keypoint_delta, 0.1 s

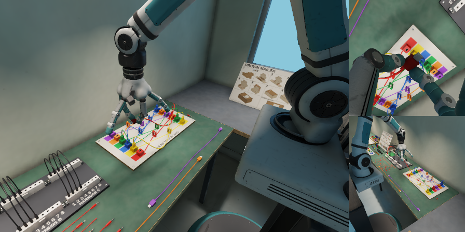R -110 343 515, 0 100 0, -66 0 75, 82, tips 0 -18 146, 111 -36 130, 6 10 146, -69 95 129, -110 -36 131. Base. Camera 1367, 4 54 84, 100 -7 0

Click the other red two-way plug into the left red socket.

R461487512491501513510501490t500503499i500501500m498495498r500500500l498499498
